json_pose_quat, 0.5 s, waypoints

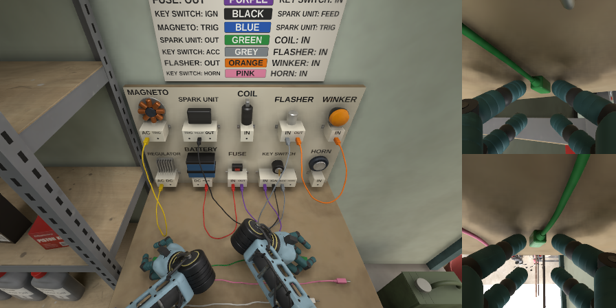R 433 -215 849, 7 -79 -61, 100 9 0, 23, tips 19 -19 131, 19 20 132, -19 20 131, -19 -19 131. L 431 222 848, 43 66 -62, -84 55 0, 23, tips 19 19 131, 19 -20 131, -19 -19 131, -19 19 131. Base. Head 0 41. Camera 137 1 1500, 75 0 -66, 0 -100 0
{"right": {"position": [0.433, -0.215, 0.849], "rotation": [0.324, 0.604, 0.664, -0.298], "gripper": 0.023, "thumb": [0.019, -0.019, 0.131], "index": [0.019, 0.020, 0.132], "middle": [-0.019, 0.020, 0.131], "ring": [-0.019, -0.019, 0.131]}, "left": {"position": [0.431, 0.222, 0.848], "rotation": [0.385, -0.428, 0.791, 0.208], "gripper": 0.023, "thumb": [0.019, 0.019, 0.131], "index": [0.019, -0.020, 0.131], "middle": [-0.019, -0.019, 0.131], "ring": [-0.019, 0.019, 0.131]}, "base": [0.000, 0.000, 0.000], "head": [0.001, 0.714]}

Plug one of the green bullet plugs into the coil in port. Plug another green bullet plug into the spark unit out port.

{"right": {"position": [0.433, -0.213, 0.848], "rotation": [0.323, 0.605, 0.664, -0.297], "gripper": 0.009, "thumb": [0.019, -0.012, 0.132], "index": [0.019, 0.012, 0.132], "middle": [-0.019, 0.015, 0.131], "ring": [-0.019, -0.013, 0.131]}, "left": {"position": [0.431, 0.221, 0.847], "rotation": [0.385, -0.428, 0.791, 0.207], "gripper": 0.014, "thumb": [0.018, 0.015, 0.131], "index": [0.019, -0.016, 0.131], "middle": [-0.019, -0.014, 0.131], "ring": [-0.019, 0.014, 0.131]}, "head": [0.003, 0.713]}
